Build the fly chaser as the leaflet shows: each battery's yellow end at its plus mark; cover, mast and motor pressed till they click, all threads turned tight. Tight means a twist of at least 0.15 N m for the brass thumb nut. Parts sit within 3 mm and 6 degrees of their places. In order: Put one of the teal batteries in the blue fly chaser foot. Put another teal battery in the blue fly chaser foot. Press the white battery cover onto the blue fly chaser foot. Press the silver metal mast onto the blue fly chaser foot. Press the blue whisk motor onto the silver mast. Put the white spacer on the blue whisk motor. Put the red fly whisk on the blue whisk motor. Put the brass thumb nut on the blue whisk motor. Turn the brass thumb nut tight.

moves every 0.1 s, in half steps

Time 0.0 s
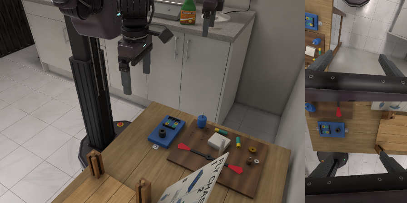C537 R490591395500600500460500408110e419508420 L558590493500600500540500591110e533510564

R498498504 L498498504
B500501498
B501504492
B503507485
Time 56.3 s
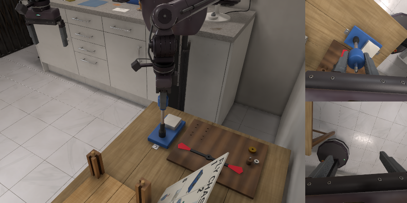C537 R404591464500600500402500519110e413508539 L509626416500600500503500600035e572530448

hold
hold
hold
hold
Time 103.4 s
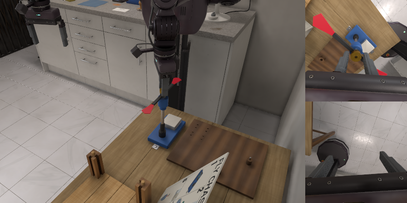C537 R404591464500600500402500519110e413507538 L509613416500600500474500597034e573520452

L502500501500386500500
L503500504500388500500e498520490
L503498504500388500500e496508496
L504498502498386499500e491500500
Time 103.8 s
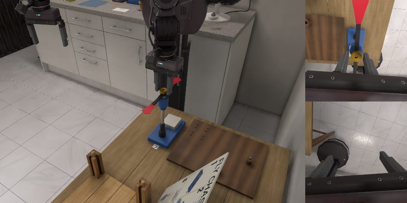C537 R404591464500600500402500519110e413507538 L509613416500600500410500543034e574524450

L503498504500386500500e492504498
L501498503500386500500e494504499
L502498501500386500500e493500501
L504500502500388500500e493500501
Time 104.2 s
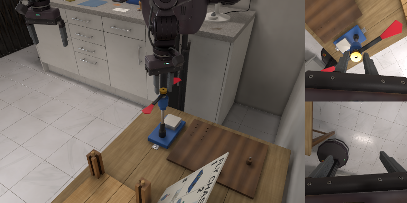C537 R404591464500600500402500519110e413507538 L509613416500600500409500458034e574524450

L504500502500386500500e493500501
L504498502500386500500e493500501
L503498504500386500500e494504499
L503498504500386500500e494504499
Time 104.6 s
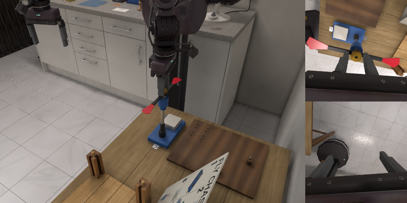C537 R404591464500600500402500519110e413507538 L509613416500600500473500404034e574524450

L504500502500386500500e491500500
L504498502500386500500e492504498
L503498504500386500500e492504498
L504500502500394500500e494504499
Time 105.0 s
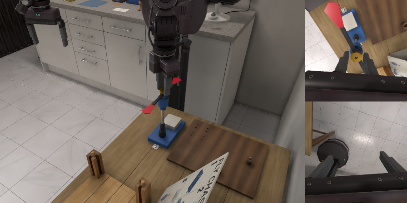C537 R404591464500600500402500519110e413507538 L509613416500600500556500417034e574524450

L502498501500436500500
L502498501500478500500
hold
L503500504
L503500504500502500467
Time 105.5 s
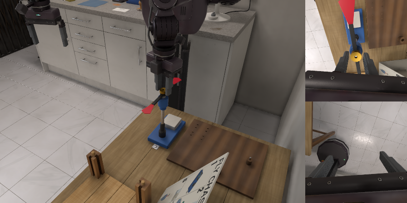C537 R404591464500600500402500519110e413507538 L509613416500600500571500430034e573524450

hold
hold
hold
hold
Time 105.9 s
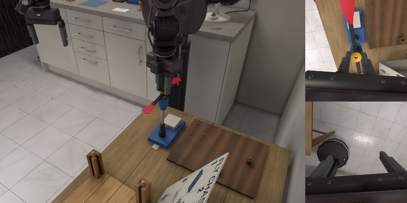C537 R404591464500600500402500519110e413507538 L509613416501600500571500429025e573524450

hold
L504498502500508500500
L504498502499548502500
L503498504499590502500e488476512
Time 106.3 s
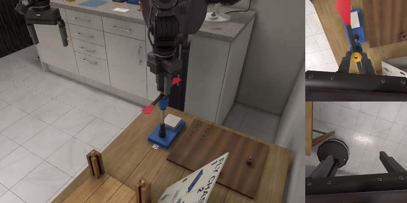C537 R404591464500600500402500519110e413507538 L509613416500600500558500419025e574524450

L503498504500610500500
L501498503500614500500
L502498501500612500500e482476518
L504498502500612500500
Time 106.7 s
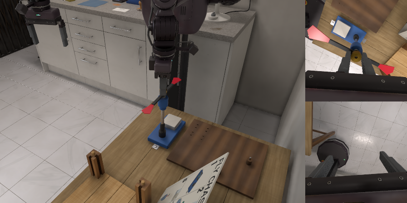C537 R404591464500600500402500519110e413507538 L509613416500600500478500403025e571517454

L503498504500614500500
L503498504500614500500e492496503
L504498502500614500500
L504498502502614501500e496502500
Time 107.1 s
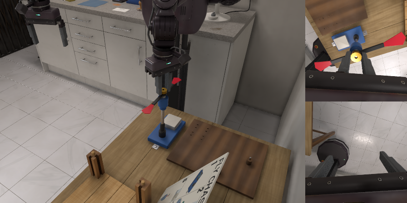C537 R404591464500600500402500519110e413507538 L509613416500600500411500455025e569514456

L503498504500614500500e497508496
L503498504500614500500e498508495
L504498502500614500500e495504497
L504498502502614501500e493502501
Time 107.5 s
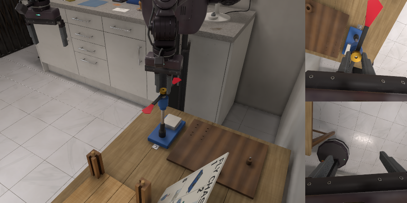C537 R404591464500600500402500519110e413507538 L509613416500600500408500539025e570514456

L503498504500614500500e493502501
L503498504500614500500e494504499
L504498502500614500500e495504497
L504498502502614501500e495504497
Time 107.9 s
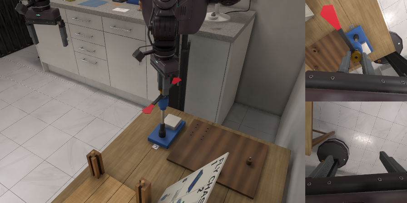C537 R404591464500600500402500519110e413507538 L509613416500600500471500596025e570514456

L503498504502614501500e495504497
L503498504500614500500e493502501
L503498504500614500500e492500503
L504498502500614500500
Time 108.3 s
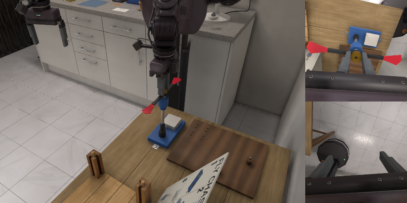C537 R404591464500600500402500519110e413507538 L509613416500600500554500584025e569514456

L504498502500614500500
L503498504500606500500
L503498504500566500500
hold
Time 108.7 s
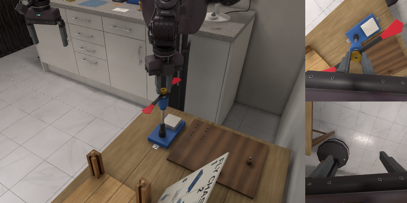C537 R404591464500600500402500519110e413507538 L509614416500600500596500528025e566510460

hold
hold
L504498502500500500510
L502498501500500500509
